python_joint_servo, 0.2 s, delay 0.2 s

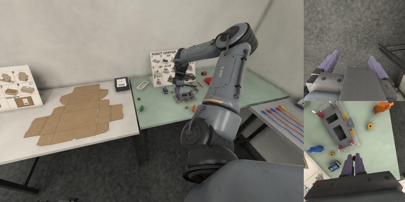R joints 35 131 -83 91 -49 32 59, 52 -764 903, 0 0 -100, -9 100 0, 11. L joints 27 -13 -37 83 18 -113 22, 487 -49 775, 0 0 -100, 0 -100 0, 94. Torso joints 310. Base. Head -84 44. Camera 169 -82 1447, 8 -72 -69, -99 -10 0
right.servo_j([0.604, 2.286, -1.447, 1.587, -0.857, 0.560, 1.032])
right.gripper.move(0.011)
left.servo_j([0.477, -0.218, -0.646, 1.456, 0.315, -1.980, 0.377])
left.gripper.move(0.094)
torso.move(0.310)
base.move(0.000, 0.000, 0.000)
head.move(-1.466, 0.766)

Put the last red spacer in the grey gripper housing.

right.servo_j([0.637, 2.325, -1.641, 1.439, -0.788, 0.678, 0.864])
right.gripper.move(0.000)
left.servo_j([0.477, -0.218, -0.647, 1.455, 0.315, -1.980, 0.378])
